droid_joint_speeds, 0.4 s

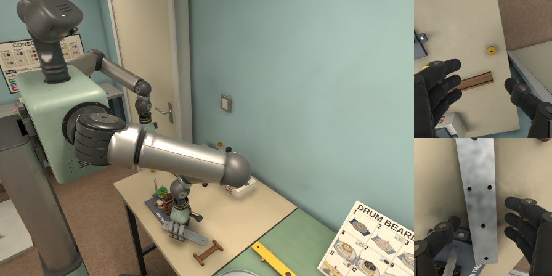R joints 70 36 -124 113 -52 -31 -46, 318 -176 26, -1 0 -100, -89 -46 0, 58, tips 0 -39 145, 23 37 147, 0 37 147, -23 37 147. L joints 92 54 -115 122 -69 -11 46, 410 258 189, 1 0 -100, 34 94 0, 58, tips 0 38 145, 23 -37 146, 0 -37 147, -23 -36 146. Torso joints 940. Base. Camera -56 -811 939, 53 66 -53, 78 -62 0

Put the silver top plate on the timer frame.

[-0.04, 0.00, -0.01, -0.06, 0.08, 0.01, -0.08, 0.54, 0.000, 0.000, 0.000, 0.000, 0.000, 0.000, 0.000, 0.000, 0.000, 0.000, 0.000, 0.000, 0.00, 0.00, 0.00, 0.00, 0.00, 0.00, 0.00, 0.54, 0.000, 0.000, 0.000, 0.000, 0.000, 0.000, 0.000, 0.000, 0.000, 0.000, 0.000, 0.000, 0.000, 0.000, 0.000, 0.000]
